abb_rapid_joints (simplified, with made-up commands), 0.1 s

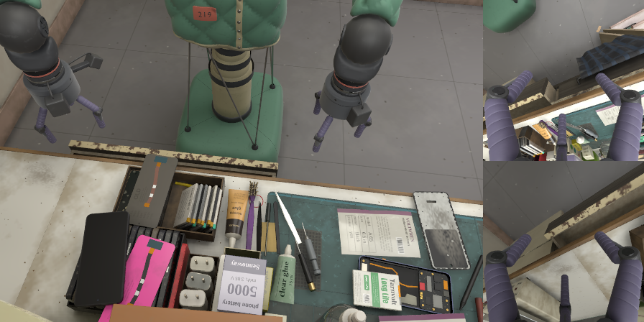R joints 7 45 8 81 -28 47 13, 610 -244 179, 0 0 -100, 0 100 0, 102. L joints 13 38 9 92 -29 40 9, 559 292 173, 1 -2 -100, 0 100 -2, 102. Torso joints 182. Camera 1051 155 814, -53 -5 -85, -12 99 1
T_ROB_R: MoveAbsJ [6.6,45.0,8.0,81.0,-27.7,47.0,12.7], v10, fine, tool0;
T_ROB_R: g_MoveTo 101.9;
T_ROB_L: MoveAbsJ [12.7,37.7,9.1,91.9,-29.1,39.7,9.5], v10, fine, tool0;
T_ROB_L: g_MoveTo 102.0;
Set_torso [182.4];

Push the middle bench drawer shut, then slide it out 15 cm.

T_ROB_L: MoveAbsJ [14.5,32.8,13.1,101.4,-22.2,23.8,3.8], v400, fine, tool0;
